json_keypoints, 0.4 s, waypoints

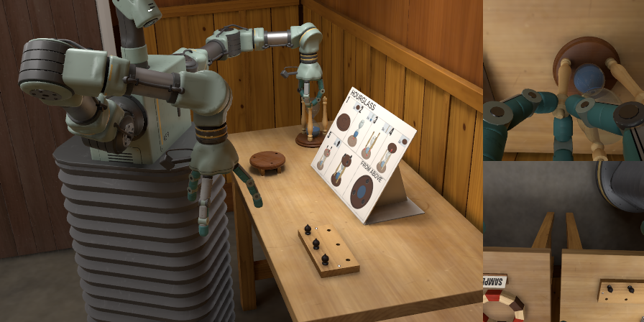R 360 -375 1119, 0 0 -100, 0 100 0, 142, tips 0 -82 147, 71 41 147, -71 41 147. L 335 677 969, 1 -2 -100, -85 53 -2, 8, tips 0 10 145, 12 -7 145, -10 -6 145. Base. Camera 751 -1375 1710, -29 86 -42, 95 29 -6
{"right": {"points": [360.4, -375.6, 1239.3, 360.2, -456.5, 1119.2, 360.2, -294.4, 1119.4], "thumb": [0.0, -81.8, 146.7], "index": [70.7, 40.8, 146.7], "middle": [-70.7, 40.8, 146.7]}, "left": {"points": [333.0, 680.1, 1088.5, 322.5, 684.9, 968.3, 346.6, 669.8, 968.9], "thumb": [0.0, 10.4, 144.6], "index": [12.5, -7.0, 145.2], "middle": [-10.2, -6.2, 145.0]}, "base": [0.0, 0.0, 0.000]}

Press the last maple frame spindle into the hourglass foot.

{"right": {"points": [360.4, -376.0, 1239.2, 360.2, -456.9, 1119.1, 360.2, -294.8, 1119.3]}, "left": {"points": [329.5, 684.5, 1077.7, 312.2, 692.8, 956.6, 354.3, 666.5, 959.0], "thumb": [1.0, -14.6, 127.6], "index": [-23.6, 13.9, 112.2], "middle": [25.3, 9.4, 115.5]}}
